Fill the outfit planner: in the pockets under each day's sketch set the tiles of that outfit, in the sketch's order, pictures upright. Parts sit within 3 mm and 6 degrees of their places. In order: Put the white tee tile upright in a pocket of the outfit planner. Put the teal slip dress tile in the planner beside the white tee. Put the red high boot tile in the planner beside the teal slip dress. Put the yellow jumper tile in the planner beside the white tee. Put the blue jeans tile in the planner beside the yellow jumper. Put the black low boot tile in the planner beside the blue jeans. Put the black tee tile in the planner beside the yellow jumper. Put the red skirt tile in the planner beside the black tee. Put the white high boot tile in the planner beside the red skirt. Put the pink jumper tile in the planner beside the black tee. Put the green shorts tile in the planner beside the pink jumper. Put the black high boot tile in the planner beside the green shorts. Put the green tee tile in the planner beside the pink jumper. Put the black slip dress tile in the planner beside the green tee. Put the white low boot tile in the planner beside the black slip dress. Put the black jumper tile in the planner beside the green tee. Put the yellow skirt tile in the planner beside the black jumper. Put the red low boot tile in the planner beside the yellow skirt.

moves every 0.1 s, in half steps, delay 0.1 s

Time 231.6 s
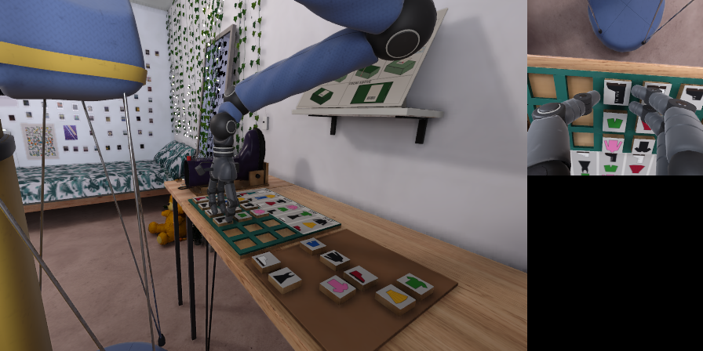C514 R473571424500600500446500584051t500463676i515536678m485536678e564451378

R574474450e530452376
R587486442e523454353
R591496440e515456347
R591498442e505456352
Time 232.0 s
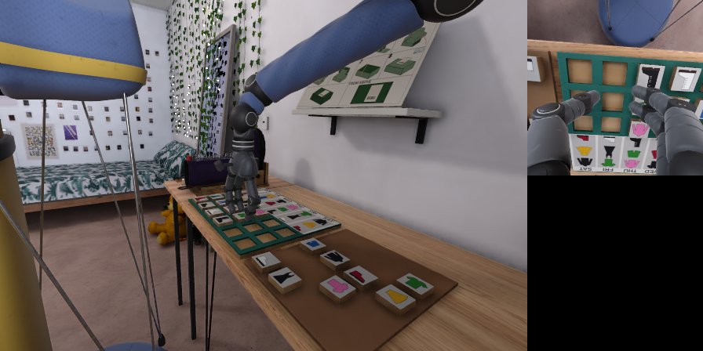C514 R491568412500600500446500584051t500463676i515537678m485536678e569441349

R589498444500502498500
R587496444
R589496442
R589498442e478460377
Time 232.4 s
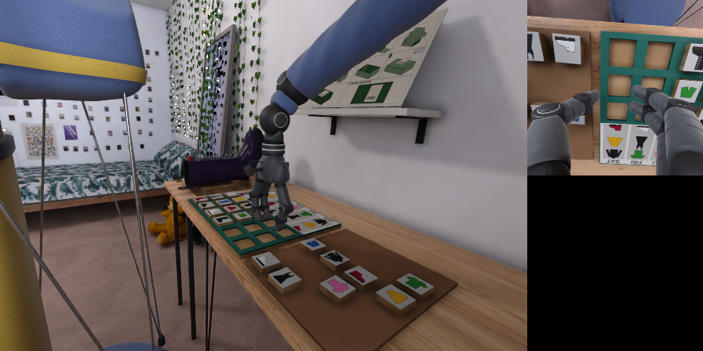C514 R511568399500600500447500585051t500463676i515537678m485536678e567433320

R589498440e475458391
R589498442500502500500
R589498442
R589496442
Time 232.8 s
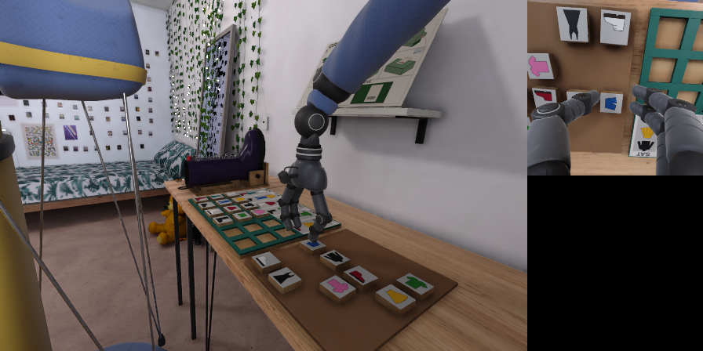C514 R531568386499600500447500585051t500463676i515537678m485536678e561426298

R589496442
R589496442500502498500e469478435
R589496442e471478443
R589498442e474482451
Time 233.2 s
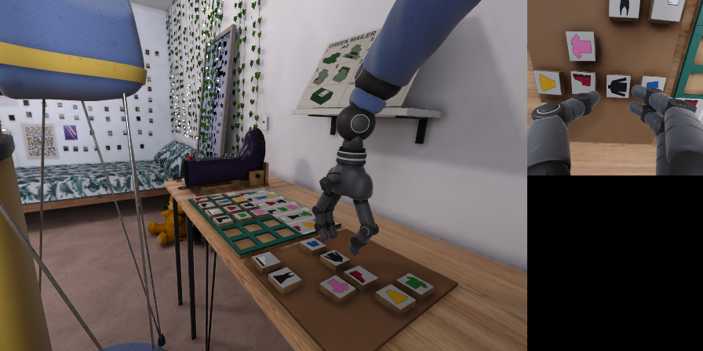C514 R551568373499600500448500585051t500463676i515537678m485536678e554421283

R589498442
R585498444
R582500446
R570504455500502498500
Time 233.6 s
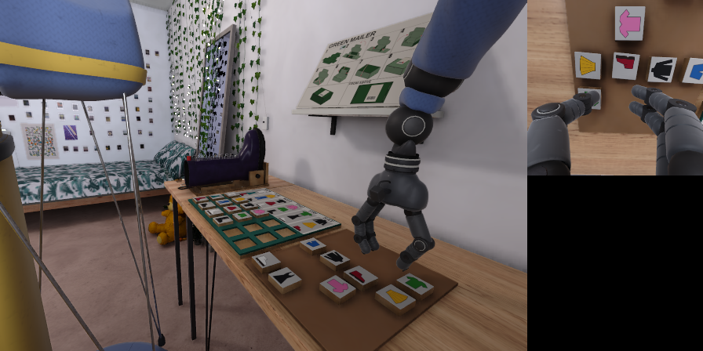C514 R571569360499600500448499585051t500463676i515537678m485536678e549418275

R554510463
R535514476
R514516491
R500514500
